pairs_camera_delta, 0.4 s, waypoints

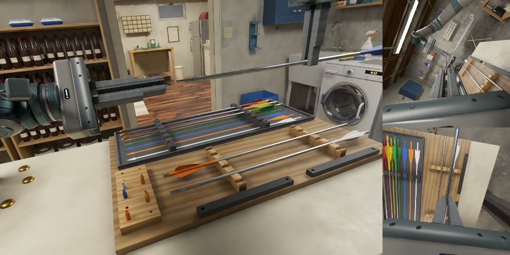R 286 -163 518, 7 91 41, 35 36 -86, 8. L -64 -79 410, 93 -21 29, 27 94 -20, 7. Base. Camera 373, -7 -91 -42

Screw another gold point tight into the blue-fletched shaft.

R: position x=+0 y=+0 z=+0 grip=-7 | L: position x=+0 y=-1 z=-1 grip=-7 | base forward=+0 left=+0 turn_left=+0.0
